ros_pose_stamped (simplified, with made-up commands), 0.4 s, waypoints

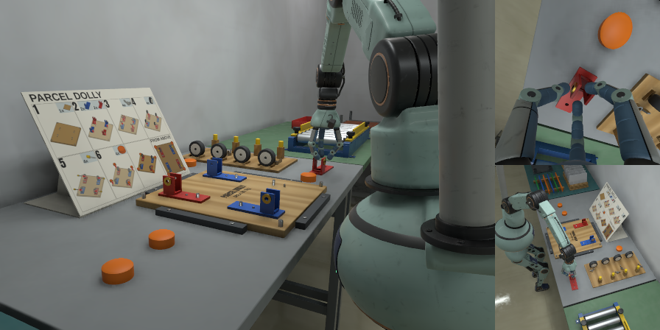R 238 -535 863, 0 0 -100, 100 -7 0, 28, tips 0 -22 146, 19 11 147, -19 11 147. Base. Camera -43 635 1114, 41 -88 -24, -90 -43 2
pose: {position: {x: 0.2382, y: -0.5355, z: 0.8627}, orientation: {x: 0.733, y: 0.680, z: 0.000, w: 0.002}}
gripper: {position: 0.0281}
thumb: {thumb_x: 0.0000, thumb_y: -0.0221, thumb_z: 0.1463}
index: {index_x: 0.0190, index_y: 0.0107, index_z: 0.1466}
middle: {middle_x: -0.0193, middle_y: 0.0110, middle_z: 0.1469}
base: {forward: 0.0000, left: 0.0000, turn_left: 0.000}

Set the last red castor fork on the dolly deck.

pose: {position: {x: 0.2379, y: -0.5355, z: 0.8432}, orientation: {x: 0.736, y: 0.677, z: 0.000, w: 0.002}}
gripper: {position: 0.0128}
thumb: {thumb_x: 0.0000, thumb_y: -0.0150, thumb_z: 0.1463}
index: {index_x: 0.0121, index_y: 0.0072, index_z: 0.1466}
middle: {middle_x: -0.0108, middle_y: 0.0064, middle_z: 0.1469}
base: {forward: -0.0001, left: -0.0001, turn_left: 0.000}
